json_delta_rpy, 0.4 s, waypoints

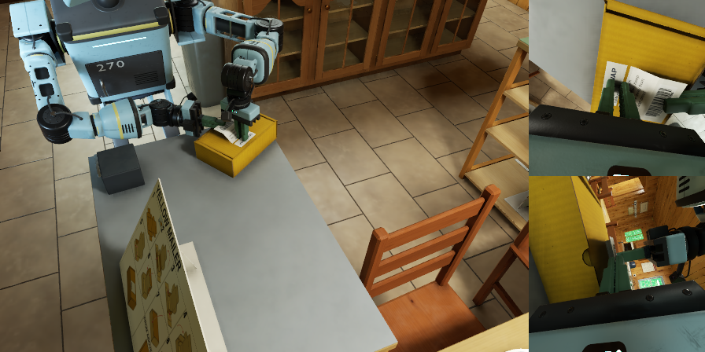R 506 234 94, 59 81 -1, 1 1 100, 0. L 572 281 85, 2 2 -100, -83 -55 -3, 10. Base. Camera 1537 3 946, -65 24 -72, 35 94 -1

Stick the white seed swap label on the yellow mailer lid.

{"right": {"position": {"x": -21.5, "y": -30.3, "z": 8.3}, "rotation": {"roll": 0.1, "pitch": -0.2, "yaw": 0.0}, "grip": 0.13}, "left": {"position": {"x": 0.1, "y": 0.0, "z": -3.7}, "rotation": {"roll": 0.1, "pitch": 0.0, "yaw": 0.0}}, "base": {"forward": 0.2, "left": 0.0, "turn_left": 0.0}}
